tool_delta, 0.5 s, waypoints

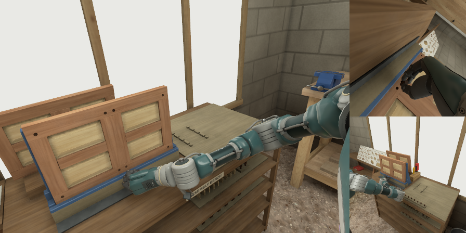R -186 479 554, -58 16 80, -75 27 -60, 5, tips 16 36 124, 24 55 125, 6 57 125, -10 43 56, -22 42 51. Base. Camera 567, -3 43 90, 100 8 0

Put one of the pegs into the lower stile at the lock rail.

R493523512503482497495t500511496i499494498m499494497r500500500l501499500 B500500500
